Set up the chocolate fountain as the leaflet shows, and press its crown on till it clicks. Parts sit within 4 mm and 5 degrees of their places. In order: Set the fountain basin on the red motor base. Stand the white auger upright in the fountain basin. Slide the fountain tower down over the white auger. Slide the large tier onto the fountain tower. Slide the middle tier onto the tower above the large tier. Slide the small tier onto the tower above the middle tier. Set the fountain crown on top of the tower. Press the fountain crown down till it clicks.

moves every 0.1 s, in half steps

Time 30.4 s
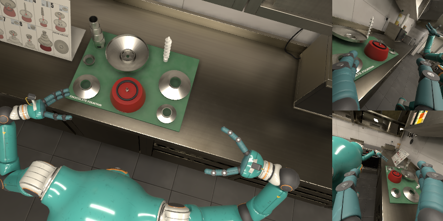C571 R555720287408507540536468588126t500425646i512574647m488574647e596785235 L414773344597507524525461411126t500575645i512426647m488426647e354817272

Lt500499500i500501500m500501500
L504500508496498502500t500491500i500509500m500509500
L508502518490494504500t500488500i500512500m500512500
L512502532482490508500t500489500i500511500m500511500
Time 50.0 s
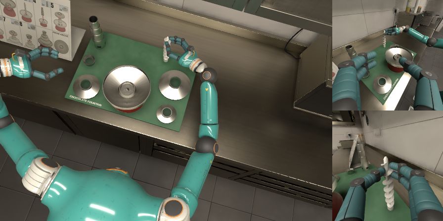C571 R521763416432509573573500569007t500488646i512511647m488512647e559780302 L413728368587535534536500407050t500534646i512467646m488467646e351779324

Rt500499500i500495500
Ri500495500m500502500
Rt500501500i500499500m500500501
Rt500507498i500496498m500495499
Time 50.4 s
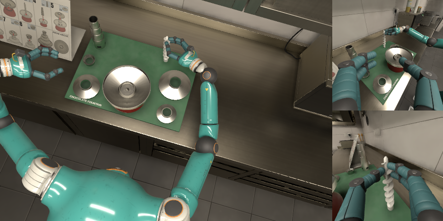C571 R521763416432509573573500569007t500486646i512507647m488513647e559780302 L413728368587535534536500407050t500534646i512467646m488467646e351779324

Rt500504500i500497500m500497500
Rt500504500m500495500
Rt500503501
Rt500505500m500495500
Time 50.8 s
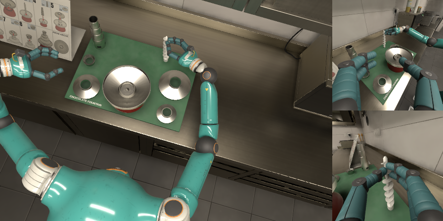C571 R521763416432509573573500569000t500491646i512504647m488510647e559780302 L413728368587535534536500407050t500534646i512467646m488467646e351779324

Rm500494500
Rt500507497i500495498m500493497
Rt500512494i500489496m500489495
Rt500516491i500486494m500486493
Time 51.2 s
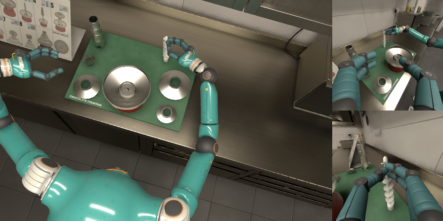C571 R521763416432509573573500569000t500493645i512502646m488507647e559780302 L413728368587535534536500407050t500534646i512467646m488467646e351779324

hold
Rt500513493i500489495m500489495
Rt500509496i500493497m500493497
Rt500505498i500496498m500496498
hold
R502496500
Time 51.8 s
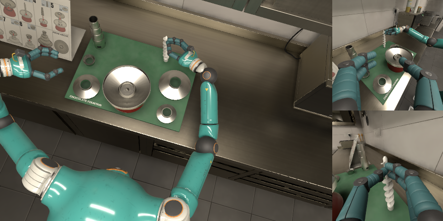C571 R521763416432509573573500569000t500493645i512502647m488507647e559780302 L413728368587535534536500407050t500534646i512467646m488467646e351779324

R502484500
R500468500t500506497i500495498m500494498
R498456498500500500500t500507497i500494498
R496450496i500494497m500493497
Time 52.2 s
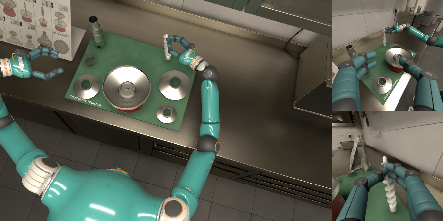C571 R521757416432509573573500568000t500493645i512501646m488507647e560777303 L413728368587535534536500407050t500534646i512467646m488467646e351779324

R492452492t500508496i500494497
R490462490t500509496i500493497m500492497
R494480492i500494497m500493497
Rt500510496i500493497m500492497
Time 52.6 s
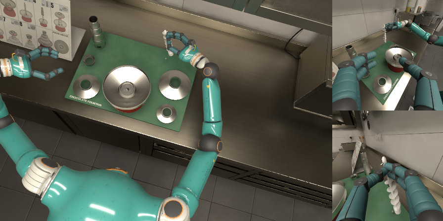C571 R520749415432509573573500568000t500494645i512501646m488507647e562773303 L413728368587535534536500407050t500534646i512467646m488467646e351779324

R500500500
hold
Rt500508496i500494497m500494497
Rt500502499i500498499m500498499
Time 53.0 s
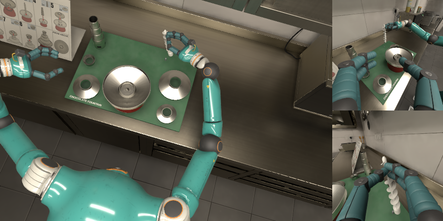C571 R520749415432509573573500568000t500494646i512501646m488507647e562774303 L413728368587535534536500407050t500534646i512467646m488467646e351779324

Rt500499500i500501500m500501500
Rt500498500i500502500m500502500
Rt500497500i500503500m500503500
Rt500496500i500504500m500504500
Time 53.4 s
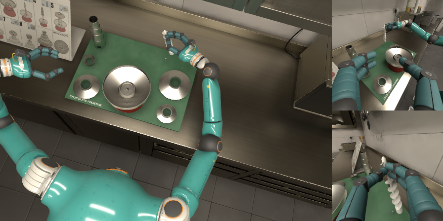C571 R520749415432509573573500568000t500492646i512503646m488509647e562774303 L413728368587535534536500407050t500534646i512467646m488467646e351779324

Rt500488500i500515500m500513500
Rt500481500i500522500m500523499
Rt500481499i500523500m500519499
Rm500511499
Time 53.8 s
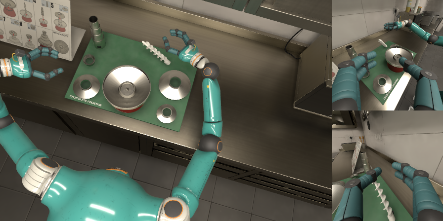C571 R520749415432509573573500568032t500475646i512521646m488527646e562774303 L413728368587535534536500407050t500534646i512467646m488467646e351779324

Rt500494500m500503500
hold
hold
hold
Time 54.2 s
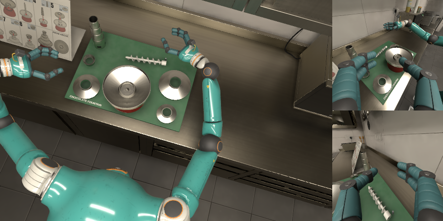C571 R520749415432509573573500568044t500469646i512529646m488530646e562774303 L413728368587535534536500407050t500534646i512467646m488467646e351779324

hold
hold
hold
hold
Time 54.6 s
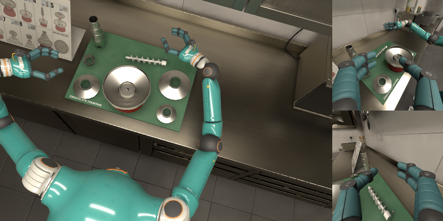C571 R520749415432509573573500568044t500469646i512530646m488530646e562774303 L413728368587535534536500407050t500534646i512467646m488467646e351779324

hold
hold
R504492480498498498500t500497500i500503500m500503500 L508506506496494498500t500495500i500505500m500505500
R507484456496496496500 L516512512490488496500
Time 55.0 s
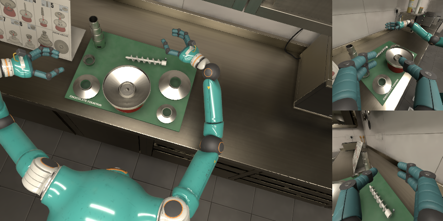C571 R520748411431510572572500569046t500468646i512531646m488531646e563774302 L415729369587535536539497408046t500532646i512469646m488469646e351779324

R513478432494494494500i500503500 L526518516484480496500t500495500
R513472414494492494500 L530522522480474496500t500496499
R515468402492492492500 L534524526478472496500t500487496i500509498m500509498
R515468400492492492500 L534524528478472496500t500496499i500503500m500503500
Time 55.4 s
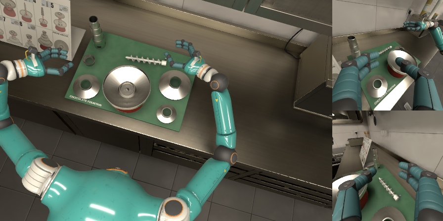C571 R523742392429518568569500572049t500466646i512533646m488533646e576773292 L421734375580539546556482419031t500523644i512475646m488475646e350779323

R515466402492490492500 L534524528478472494500t500502501i500500501m500500501
R515466402492490492500e545482455 L534524528478472494500m500497501
R517464400492490490500 L534524530478472496500
R515468402490490490500 L536522530478472496500i500499500
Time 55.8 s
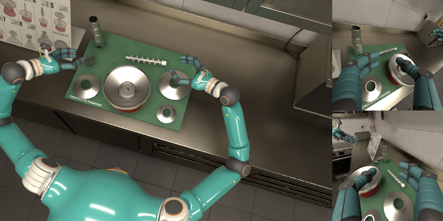C571 R527735370426527562564499577049t500466646i512533646m488533646e587769281 L429740382570545555570467437037t500528645i512474647m488473647e350775325

R515466404492492492500 L536520532478472494500
R515470414492492494500 L534522530480472494500e518478524
R511476434494492494500 L534522532478472496500
R507486456496494496500 L534522532478472494500
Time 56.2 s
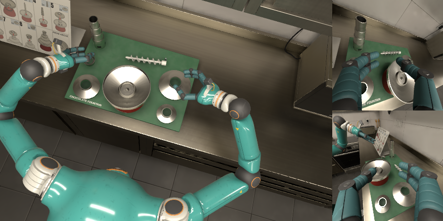C571 R529729353425533557560500580049t500466646i512533646m488533646e594763271 L436745389560552561580455460037t500528646i512473647m488473647e353769330

R504494478 L534520532478472494500
L536522532478472496500
R500498500 L536522532478472496500
L536522532478472494500
